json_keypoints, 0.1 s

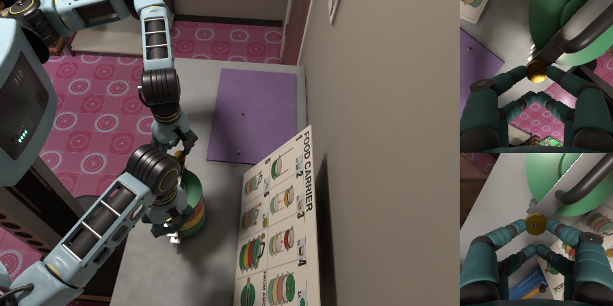R 464 -171 198, 0 0 -100, 76 65 0, 20, tips 18 -18 130, 19 18 131, -19 6 126, -19 -7 126. L 439 17 197, 0 0 -100, -75 -67 0, 20, tips 19 18 130, 19 -18 131, -19 -7 127, -19 7 126. Base. Camera 617 -453 916, -5 55 -83, 100 9 0
{"right": {"points": [464.3, -170.7, 317.5, 448.7, -184.1, 197.6, 479.0, -157.9, 197.5], "thumb": [18.3, -18.4, 130.2], "index": [18.6, 17.8, 130.6], "middle": [-18.6, 6.2, 126.5], "ring": [-18.6, -7.0, 126.4]}, "left": {"points": [439.2, 17.5, 317.5, 424.4, 3.8, 197.5, 454.3, 30.5, 197.5], "thumb": [19.2, 18.3, 130.5], "index": [18.6, -18.0, 130.9], "middle": [-18.6, -6.7, 126.7], "ring": [-18.6, 6.5, 126.5]}, "base": [0.0, 0.0, 0.000]}

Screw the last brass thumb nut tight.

{"right": {"points": [456.7, -174.7, 316.8, 444.3, -177.7, 196.9, 467.8, -171.6, 196.8], "thumb": [18.3, 0.6, 121.7], "index": [18.6, -12.1, 114.7], "middle": [-18.6, -10.0, 116.7], "ring": [-18.6, 9.7, 116.6]}, "left": {"points": [446.9, 21.4, 317.0, 434.9, 17.9, 197.1, 458.5, 24.2, 197.0], "thumb": [18.1, 2.8, 123.5], "index": [18.6, 7.8, 118.5], "middle": [-18.6, 5.1, 119.9], "ring": [-18.6, -5.3, 120.2]}}
